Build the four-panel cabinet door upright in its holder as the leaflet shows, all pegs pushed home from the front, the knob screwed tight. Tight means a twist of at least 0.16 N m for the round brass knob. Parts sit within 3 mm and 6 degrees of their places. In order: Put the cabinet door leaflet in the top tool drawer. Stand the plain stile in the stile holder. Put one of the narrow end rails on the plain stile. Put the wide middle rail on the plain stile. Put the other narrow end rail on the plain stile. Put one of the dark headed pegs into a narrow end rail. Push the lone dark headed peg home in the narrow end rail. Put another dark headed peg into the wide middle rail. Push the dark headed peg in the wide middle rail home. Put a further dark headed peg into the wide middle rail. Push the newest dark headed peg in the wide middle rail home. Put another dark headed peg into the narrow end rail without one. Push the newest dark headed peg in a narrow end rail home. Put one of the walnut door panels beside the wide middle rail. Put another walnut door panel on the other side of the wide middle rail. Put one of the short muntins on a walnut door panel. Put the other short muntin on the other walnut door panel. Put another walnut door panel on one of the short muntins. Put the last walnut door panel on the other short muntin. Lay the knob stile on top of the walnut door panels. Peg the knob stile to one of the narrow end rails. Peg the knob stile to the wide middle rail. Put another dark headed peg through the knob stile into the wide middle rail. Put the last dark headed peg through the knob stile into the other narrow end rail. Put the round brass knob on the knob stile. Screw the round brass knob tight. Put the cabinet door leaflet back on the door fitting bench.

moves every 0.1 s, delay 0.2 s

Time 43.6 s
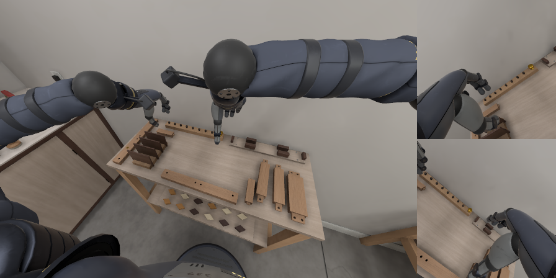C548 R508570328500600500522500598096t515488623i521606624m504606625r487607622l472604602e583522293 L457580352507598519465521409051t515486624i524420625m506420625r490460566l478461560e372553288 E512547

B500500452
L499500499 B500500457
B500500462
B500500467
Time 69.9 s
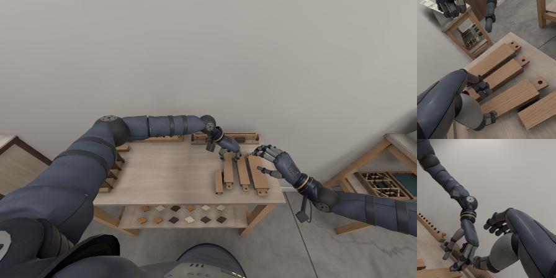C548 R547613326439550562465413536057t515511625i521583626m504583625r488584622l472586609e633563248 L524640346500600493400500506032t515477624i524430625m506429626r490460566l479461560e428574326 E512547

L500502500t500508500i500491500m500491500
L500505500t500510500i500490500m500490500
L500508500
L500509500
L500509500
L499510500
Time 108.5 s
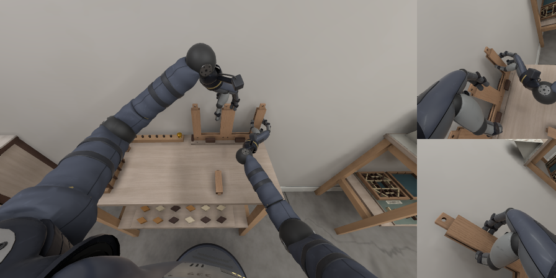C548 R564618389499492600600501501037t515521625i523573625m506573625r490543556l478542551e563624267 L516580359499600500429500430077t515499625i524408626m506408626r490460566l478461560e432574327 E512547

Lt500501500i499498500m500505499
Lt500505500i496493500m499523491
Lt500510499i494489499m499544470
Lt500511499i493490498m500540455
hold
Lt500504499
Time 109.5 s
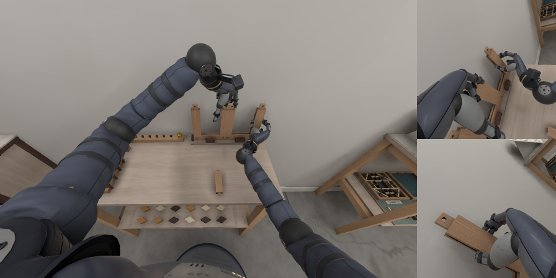C548 R564618389499492600600501501037t515521625i523573625m506573625r490543556l478542551e563624267 L516580359499600500429500430072t515512623i516395624m506457578r490460566l478461560e432574327 E512547

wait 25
Rm500491497
hold
hold
Ri499492499m500492497 L499501501500499499500t500498501i499503501
Rt501508499i499496500m500496499 L491507504500495498500t500485502i499514502
Rt500499500i500501500m499500500 L481514507500491496500t500483501i500516501
Rt500498500i500501500m500501500 L469521511499487493500i500512500
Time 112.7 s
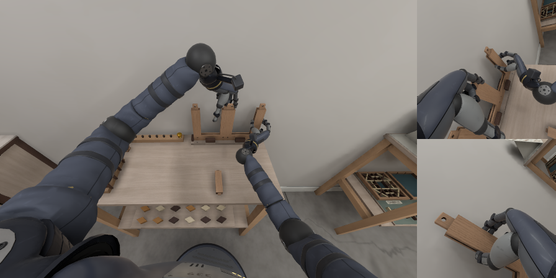C548 R564618389499492600600501501037t515521625i523573625m507573625r490543556l478542551e563624267 L516580359500600500429500429072t515512623i515395624m507456574r490460566l478461560e432574327 E512547

R500500498t500497500i500503500m500503500 L460528513499483490500t500490499i500509499
R500500487t500497500i500504500m500504500 L453533513499480489500t500486500i500512500
R501499476500500499500t500492500i500508500m500508500r500499502l500499502e511511479 L450534512499479490500t500485500i500513500
R504497473499497496500t500494500i500506500m500506500r500499504l500499503 L450534511499480490500t500488500i500512500e454517465
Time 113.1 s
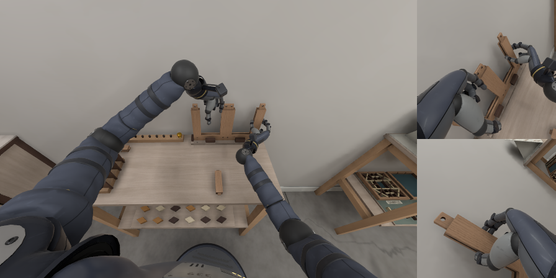C548 R564619388499493600600501501042t515518625i523575626m506576625r490543556l478542551e563625264 L502591364512599500448507415042t515492624i515415625m507456574r490460566l478461560e414586318 E512547

R508495478497492492500r500497505l501497504 L450534510499480490500t500491500i500512500
R512494485495487487500r500499506l501499505 L450535512499479489500t500492500i500510500
R514492491494484482500r500500504 L451536513499478489500t500493500i500505500
R515491493493482480500r500501503l500500503 L451536515499478489500t500497500i500503500
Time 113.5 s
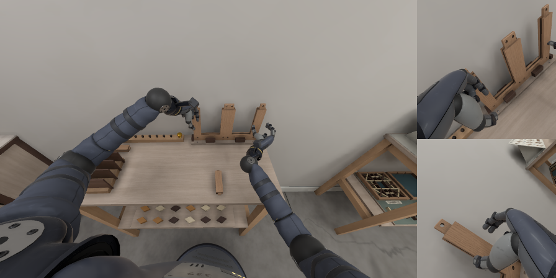C548 R565618379493496600600495507055t515512625i523582626m506582625r490541560l478540554e571628256 L483604369525597504474510404021t515478624i515429625m507456574r490460566l478461560e399591306 E512547

R516490493492481479500r500500502 L452535517499478489500t500501500i500501500
R517489493492480479500l500500502 L455535521499477489500t500496499i501507499m500500499r500500499l501500499
R516489494492480479500r500499501 L459535525499476488500t500498500i500501500m499500500r500500501l501500500
R515489495492480479500r500499501 L467532526499477489500t500495499i500504499r500500499l500500499
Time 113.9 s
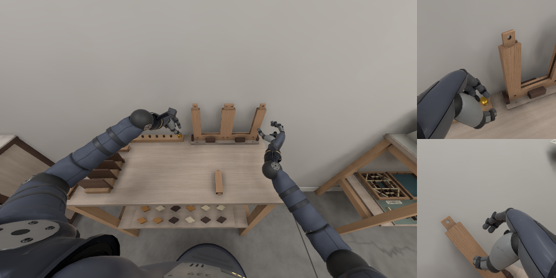C548 R571615375468512594589469534056t515511625i523582626m506582625r490541564l478539558e592623248 L462619376539591513509510401013t515473624i515434625m507456574r490460566l478461560e387595291 E512547

R515489495492480479500 L476526526499480491500t500501500i499497500m500500501r500500501l500500501
R516489494491481479500 L485519522499485493500l500500501e513512504
R516489494491481479500e542432506 L492512517499490495500t500502501l501500500
R515489494492481479500e533430508 L497505509500495497500
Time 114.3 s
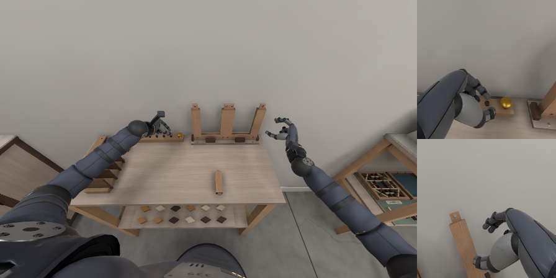C548 R576611371450537578561451562056t515511625i523582626m506582625r490540566l478539559e615605245 L447633388548584525542504409008t515470624i515438625m506456574r490460566l479461559e389602286 E512547

R516490494492481480500 L500501503
R515489495492482481500
R513489495492483480500
R513489495492482480500e503460509
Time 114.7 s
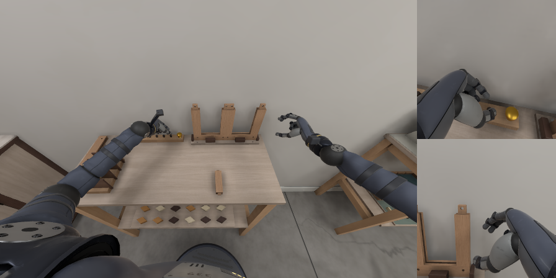C548 R582608368446562557524447581056t515511625i523582626m506582625r490540566l478539559e630577247 L445636393550582529550500414011t515472624i515435625m506456575r490460566l479461560e392604287 E512547

R513490495491481479500e499474510
R513492495491481478500
R512489495492481479500
R511490494491481479500
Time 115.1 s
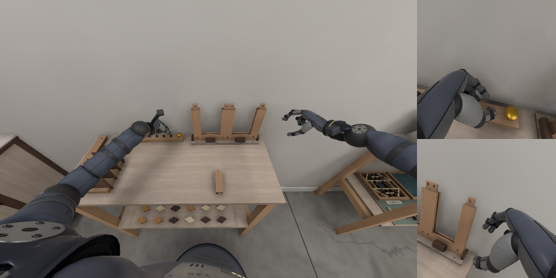C548 R588604364455583534485456589056t515511625i523582626m506582625r490540566l478539559e632559252 L445636393550582529550501414011t515472625i515435625m506456575r490460566l479461560e392604288 E512547

R510491495491480478500 L499500500500499500500
R508491495492482480500
R507492495493484483500e490482516
R506494496494487486500
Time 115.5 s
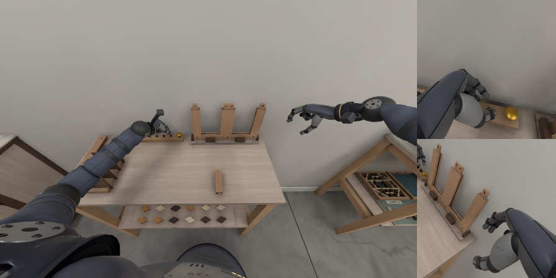C548 R595600361481598510445481582056t515511625i523582626m506582625r490540566l478539559e628550261 L445635393549582530551501414011t515472625i515435625m506456575r490460566l479461560e392604288 E512547

R505496497496491490500 L500500499
R503498498498495494500
hold
hold
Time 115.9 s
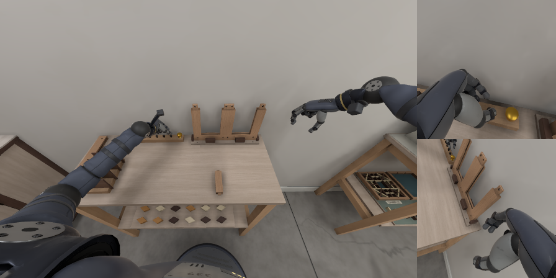C548 R598598359498600501431498572056t515511625i523582626m506582625r490540566l478539559e625546265 L445636393549582530551501414011t515472625i515435625m506456575r490460566l479461560e392604287 E512547

L500510500500501501500
L500520501
L500524501
R500500500 L500521500
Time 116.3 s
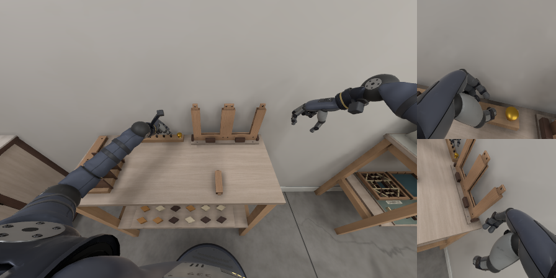C548 R598598359500600500430500571056t515511625i523582626m506582625r490540566l478539559e625545265 L445638393549582530551501414011t515472625i515435625m506456575r490460566l479461560e392605287 E512547

R501500499 L501512500
hold
hold
hold
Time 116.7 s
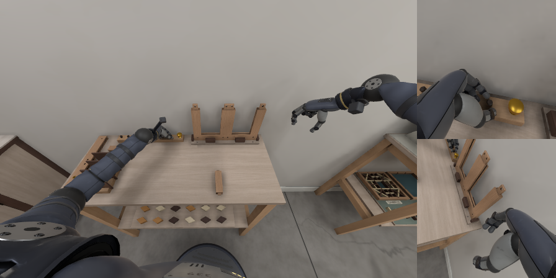C548 R598598359500600500430500571056t515511625i523582626m506582625r490540566l478539559e625545265 L445646393549582529550501413011t515472625i515435625m506456575r490460566l479461560e395608286 E512547

Lt499495500i500503501
Lt500494500
Lt500494500i501505500
Lt500495500i501507500
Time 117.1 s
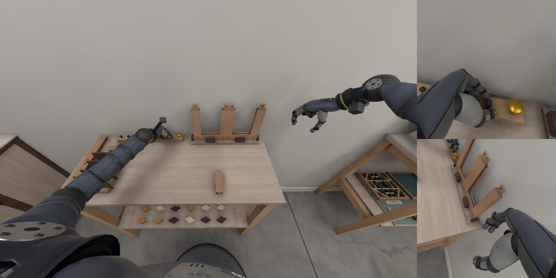C548 R598598359500600500430500571056t515511625i523582626m506582625r490540566l478539559e625545265 L445646393549582529550501414009t515470625i515436626m506456575r490460566l479461560e395608286 E512547

Lt500495500i501507500
Lt499498499i500502499
Lt500494497i501506497m500500499r500500499l500500499
Lt500490496i501509496m500500497r500500497l500500497
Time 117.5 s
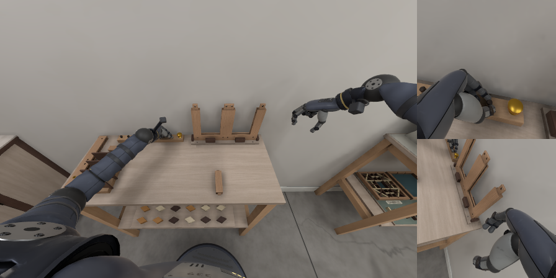C548 R598598359500600500430500571056t515511625i523582626m506582625r490540566l478539559e625545265 L445646393549582529550501414002t516466625i516441627m506456575r490460566l479461560e395608286 E512547

L500499500t501494498i501505498
L500493500t501496499i501504499m500500497r500500497l500500497
L500486500m500500497r500500497
L500480500m500500497l500499498
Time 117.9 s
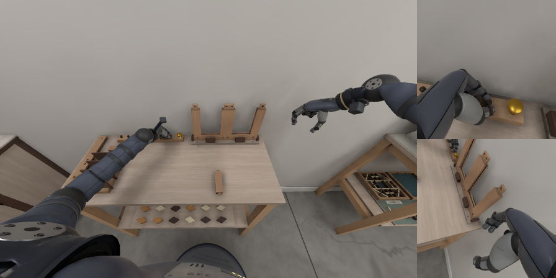C548 R598598359500600500430500571056t515511625i523582626m506582625r490540566l478539559e625545265 L445646393549582529550501414001t515465624i516441625m506456572r490460564l479461557e395608286 E512547

L501477498501501501500t500496499m500500497r500499498
L506478492504505504500
L514483486507509509500
L527488480511514514500
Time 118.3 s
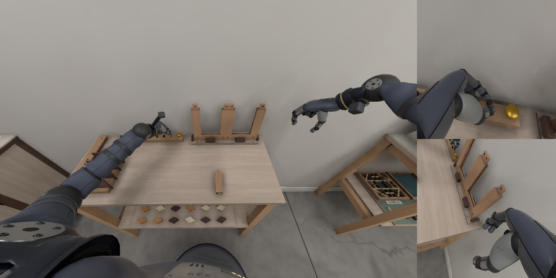C548 R598598359500600500430500571056t515511625i523582626m506582625r490540566l478539559e625545265 L445637392548582530549503413002t515465624i516441626m507456568r490460561l478460555e393606287 E512547

L539492478514517517500e500504495
L551495479515518518500t500495499e509509500
L559496481516518518500e518515505
L563497485516518517500t501495499r500499500e526517509
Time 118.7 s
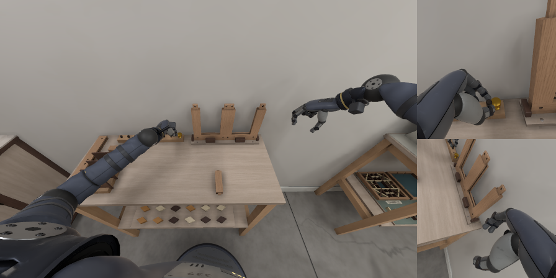C548 R598598359500600500430500571056t515511625i523582626m506582625r490540566l478539559e625545265 L462632383535586537522531407002t515465624i516441626m507456568r490459560l478460555e393607285 E512547

L565499488514517516500e531517512
R499500501 L564500490513516516500e534514515
L564502492513516516500e536512516
R500500500 L565503494513516515500e538510517
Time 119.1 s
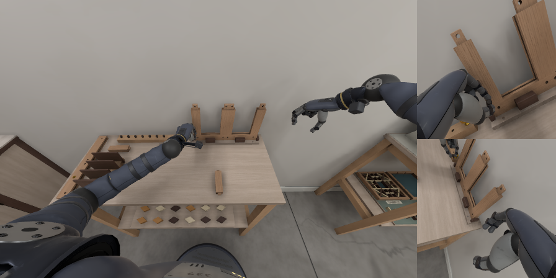C548 R598598359500600500430500571056t515511625i523582626m506582625r490540566l478539559e625545265 L486631378525584547491551414002t516465624i516441626m507456568r490459560l478460555e402612288 E512547

L566504495513516515500e540507517
L565505496514516515500i501505498r500500499e541503518
L564507497514516515500t501494498i501507498m500500499l500500499e541499518
L564510497514516516500t501492498m500500498r500499498e542497517
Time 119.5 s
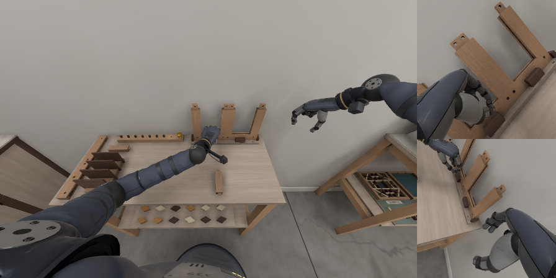C548 R598598359500600500430500571056t515511625i523582626m506582625r490540566l478539559e625545265 L514632375518579559459561432002t516465624i516441626m507456568r490459560l478460555e419617296 E512547

L563511498514517516500t501491497i501508497m500500497r500499498l500499498e543494516
L560514498514518517500t501491497i501509497m500500497r500499498e542490515
L556516498515518518500t501490497i501510497r500499498l500499498e540488514
R500500499 L546518498515518518500t501491497m500499498r499499498e534488511
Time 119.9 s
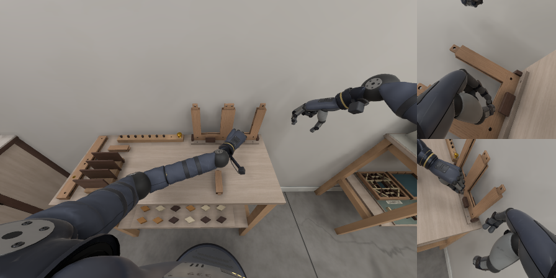C548 R598598359500600500430500571056t515511625i523582626m506582625r490540566l478539559e625545265 L542636374517568571430559460001t516464624i516441625m507456565r490458558l478459553e438615303 E512547

L534518499513517516500
R499499500 L521515503510513512500
L511512506507509509500
L505507511504505505500
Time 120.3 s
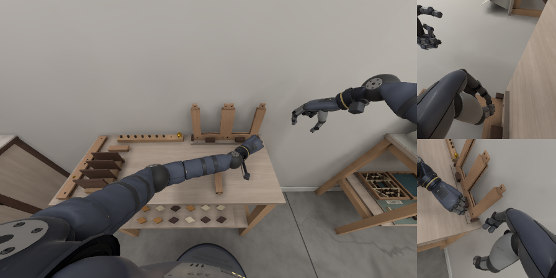C548 R598598359500600500430500571056t515511625i523582626m506582625r490540566l478539559e625545265 L561643374520556580410543492001t516464624i516441626m507455563r490457556l478458551e454610308 E512547

R500500500 L502503514t501494499i501506498
L500500510t501496499i501504499m500501501r500501501l501500501
Lm500501503r500501502l501501502
Li500504499r500501502
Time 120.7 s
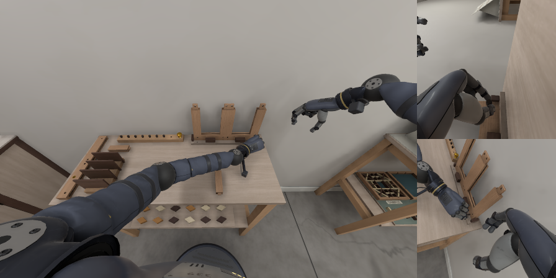C548 R598598359500600500430500571056t515511625i523582626m506582625r490540566l478539559e625545265 L564646379522553582407538500002t516465624i516441626m507455563r489457557l478458552e460608308 E512547

Lm500500503r500501502
L500500501500501500500
L500500504500502500500
L499500507501502500500
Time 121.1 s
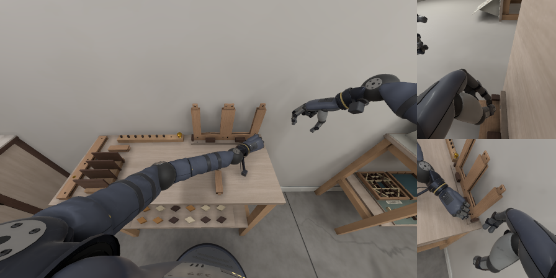C548 R598598359500600500430500571056t515511625i523582626m506582625r490540566l478539559e625545265 L564645379522553582408538500002t516465624i516441626m507456566r490458559l478459553e460608309 E512547

L499500508
L499500506
L500499504
hold
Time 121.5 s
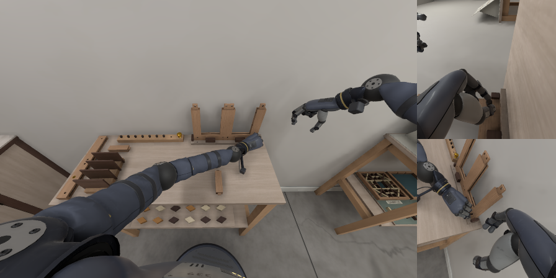C548 R598598359500600500430500571056t515511625i523582626m506582625r490540566l478539559e625545265 L564645382524552582408538502002t516465624i516441626m507456567r490459559l478459553e461608308 E512547

L499500501
hold
hold
L499500504t500496499i501505498r500500501l500500501
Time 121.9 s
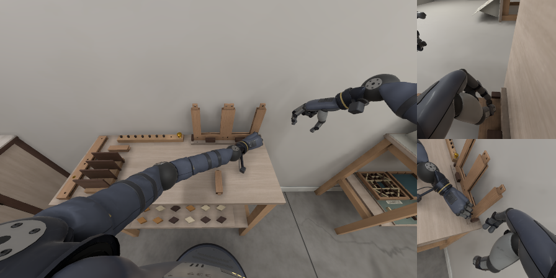C548 R598598359500600500430500571056t515511625i523582626m506582625r490540566l478539559e625545265 L563645383524552582408538502002t516465624i516441626m507456567r490459559l478459553e461608308 E512547

L499500507
L500500505
L500499502
hold
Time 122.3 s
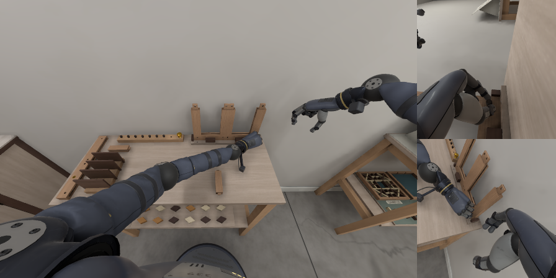C548 R598598359500600500430500571056t515511625i523582626m506582625r490540566l478539559e625545265 L563646384524552582407538502002t516465624i516441625m507455567r490459560l478460554e462608308 E512547

hold
Lt500497499i501504499
Lt500499500i500501500
Lt500501500i500499500
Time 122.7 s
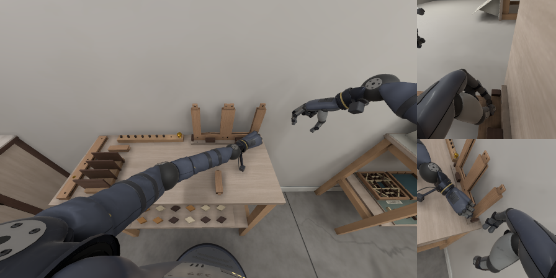C548 R598598359500600500430500571056t515511625i523582626m506582625r490540566l478539559e625545265 L563645385524552582408538502002t516465624i516441625m507455567r490459560l478460554e462608308 E512547

Lt500502500i499498500
Lt500504500i499497500
Li499497500
L501500500t500503500i500498500
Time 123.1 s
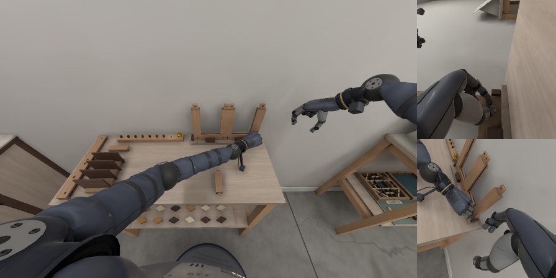C548 R598598359500600500430500571056t515511625i523582626m506582625r490540566l478539559e625545265 L563645385523552582408538502004t516467624i516439626m507455567r490459560l478460554e462608308 E512547

hold
hold
hold
hold
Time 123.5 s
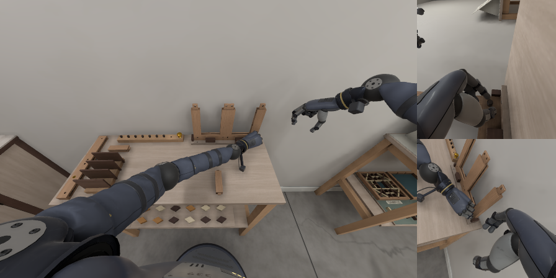C548 R598598359500600500430500571056t515511625i523582626m506582625r490540566l478539559e625545265 L564645385523552582408538502009t516470624i516437625m507455567r490459560l478460554e463608308 E512547

hold
L500500498
L500500492
L501499486t500501500i500499500m500500502r500500502l500500502
L506497488m500502504
L511495494t499501500m500501505r500500503
L510496500l500500502
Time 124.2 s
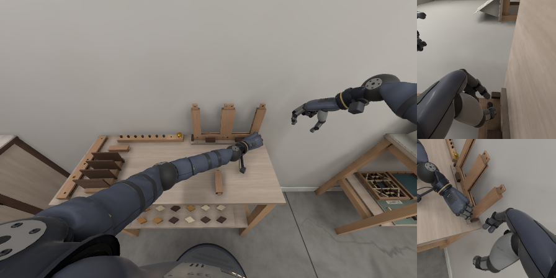C548 R598598359500600500430500571056t515511625i523582626m506582625r490540566l478539559e625545265 L564645381524552582408538502009t516470624i516436625m507456568r490459561l478460555e461608308 E512547

L506498504m499500502r500500502
L502499507m499500502r500500502
L500500507l501500501
Lr500501501
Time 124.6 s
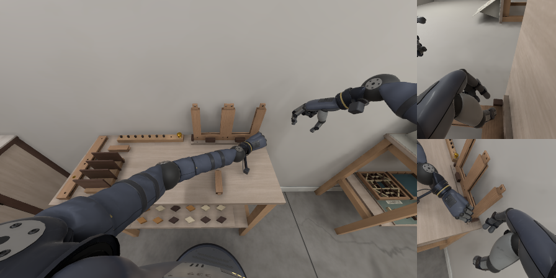C548 R598598359500600500430500571056t515511625i523582626m506582625r490540566l478539559e625545265 L567644381523552582407538502010t515471624i516436626m507457572r490459564l478460558e464607308 E512547

Lr500501501
Ll500501501
L499500502t499500500
hold
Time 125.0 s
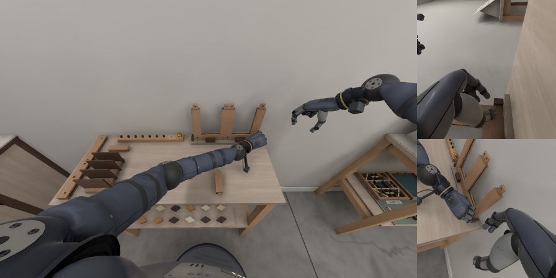C548 R598598359500600500430500571056t515511625i523582626m506582625r490540566l478539559e625545265 L568644383524552582408538502010t516471624i516436626m506457574r490459565l478460558e466607308 E512547

R498500499 L499499500i499499500l501500500
R491500492 L498497491e490496506
R482500483 L494494483499501501500t499501500
R471499473 L477486487497503504500
R464499465 L459480494495504506500
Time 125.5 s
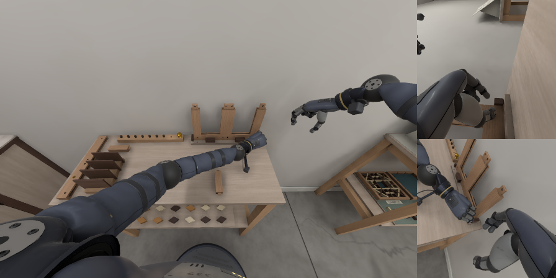C548 R597598357500600500430500571056t515511625i523582626m506582625r490540566l478539559e625545264 L567643381523552582408538502010t515471624i515435626m506457574r490460566l479461559e463606309 E512547

R460499461e509491478 L446481499494505507500
R458499461 L441486499493505507500
R460499462 L439489500494504506500
R464500464 L440490499495504505500
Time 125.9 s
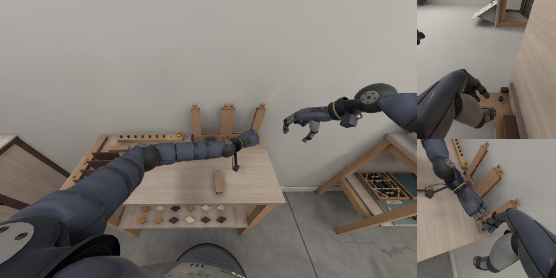C548 R582598344500600501430500571056t515511625i523582626m506582625r490540566l478539559e630543255 L552637377523559578405531505011t515472624i515435626m506457574r490460566l479460559e443594321 E512547

R471500471 L440492499495504505500
R479500480e500495497 L439493500495503505500
R489500490 L439495501495503505500
R496500497 L439496502496504505500
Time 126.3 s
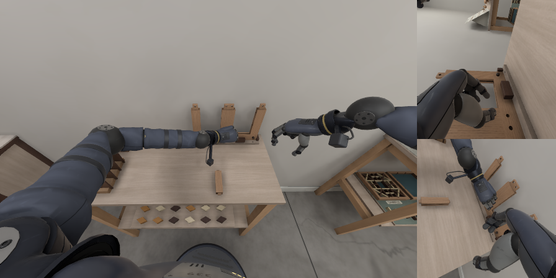C548 R566598329500600501430500571056t515511625i523582626m506582625r490540566l478539559e632541249 L526633377523566572403523509011t515472624i515435626m506457574r490460566l479460559e420578323 E512547

L439497503496503505500
L439498503495503504500
L439499504495503504500
L438499505496503505500
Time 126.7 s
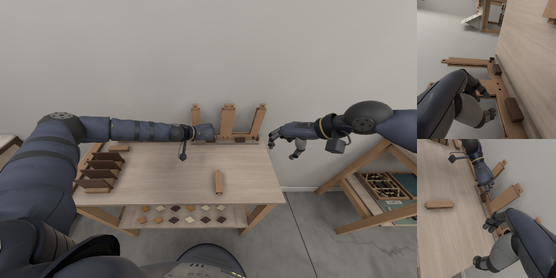C548 R564598326500600501430500571056t515511625i523582626m506582625r490540566l478539559e631540248 L496631377520572566402516512011t515472624i515435626m506457574r490460566l479460559e399560316 E512547

R499500500499499500500 L438500507496504505500e483474486
L439501509495504505500e486480487
R500500500500500500500 L439503511495504506500e488488488
L441503514495504506500e490500491
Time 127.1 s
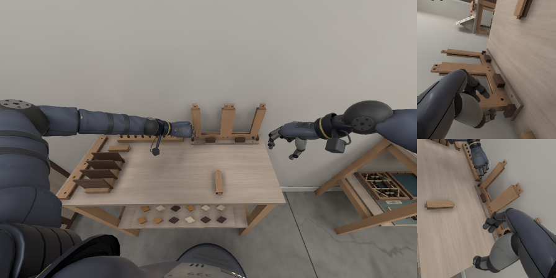C548 R563597326500600500429500571056t515511625i523582626m506582625r490540566l478539559e631540249 L472631379519577561402512516011t515472624i515435626m506457574r490460566l479460559e392551312 E512547

R501500500 L445506518494504507500e495510496
L451507521494504507500e502514503
L463507521495504506500e509513510
Re500499500 L477505519496503505500e513511512
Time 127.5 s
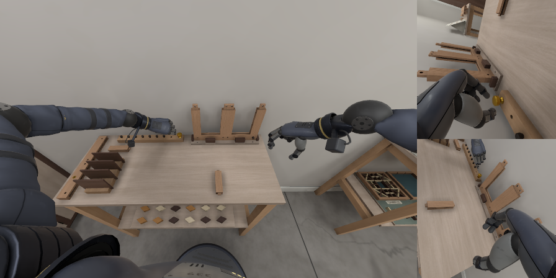C548 R563598326500600500429500571056t515511625i523582626m506582625r490540566l478539559e631540249 L447633385516582554402505522011t515472624i515435626m506457574r490460566l479460559e387551308 E512547

L490503511
hold
hold
hold
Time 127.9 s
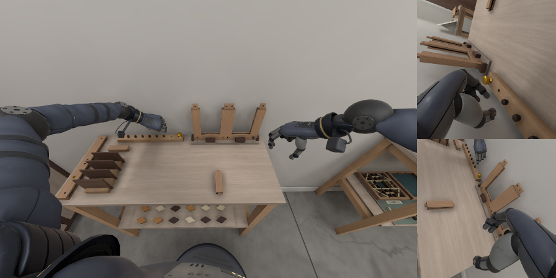C548 R564597326500600500429500571056t515511625i523582626m506582625r490540566l478539559e631540248 L435636392513587548403500526011t515472624i515435626m506457574r490460566l479460559e391555311 E512547

hold
L500511501
L500521501499500501500
L500523500
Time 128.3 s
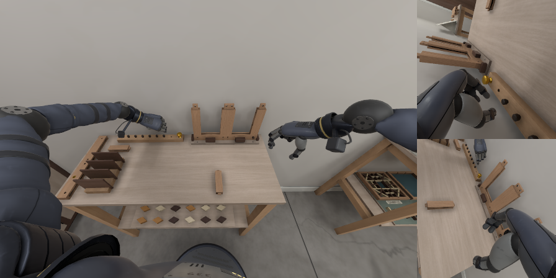C548 R564597326500600500429500571056t515511625i523582626m506582625r490540566l478539559e631540249 L435635393512586549403500525011t515472624i515435626m506457574r490460566l479460559e391555311 E512547

L500520500
L500512500
hold
L500500499
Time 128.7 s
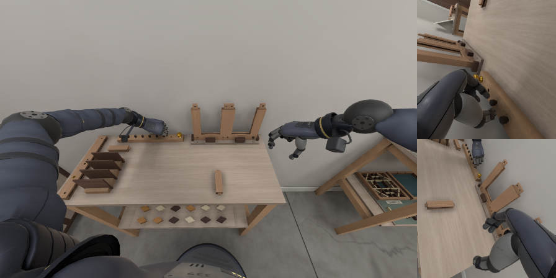C548 R564597326500600500429500571056t515511625i523582626m506582625r490540566l478539559e631540249 L435645393512587548403499526011t515472624i515435626m506457574r490460566l479460559e394561313 E512547

hold
Lt500496500i500505500
Lt500495500i500506500
Lt500495500i501506500
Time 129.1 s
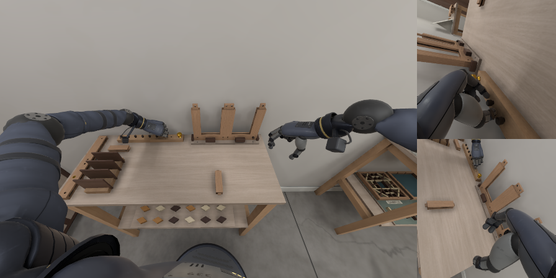C548 R564597326500600500429500571056t515511625i523582626m506582625r490540566l478539559e631540249 L435646393512587548403499526011t515472624i515435626m506457574r490460566l479460559e394561313 E512547

L500500500t500496500i501507500
Lt500496500i501506500
Lt500499500i500503499
Lt501495498i501507497m500500499r500500499
